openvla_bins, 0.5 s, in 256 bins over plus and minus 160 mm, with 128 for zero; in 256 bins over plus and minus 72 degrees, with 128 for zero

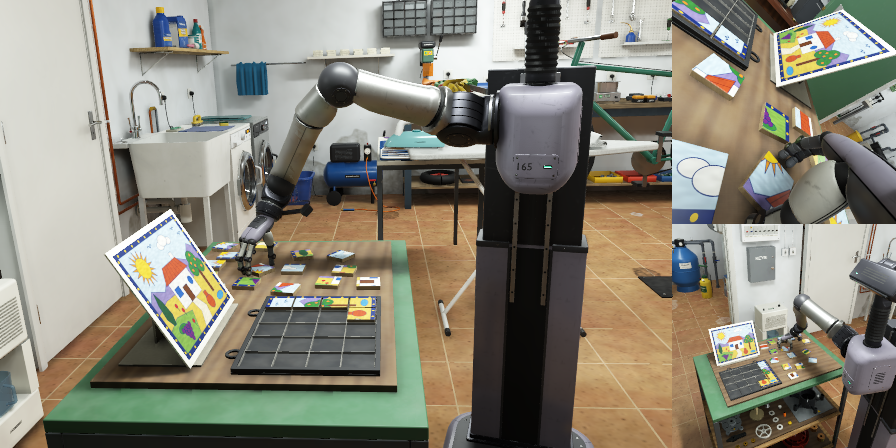R -177 97 1302, 3 96 26, -65 22 -73, 63, tips 13 1 105, 20 77 105, 5 77 105, -8 34 55. Base. Camera 1266, -4 -96 -27

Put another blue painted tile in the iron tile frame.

128 130 128 129 128 128 201 128 128 128 128 128 128 128 128 128 128 128 128 128 128 128
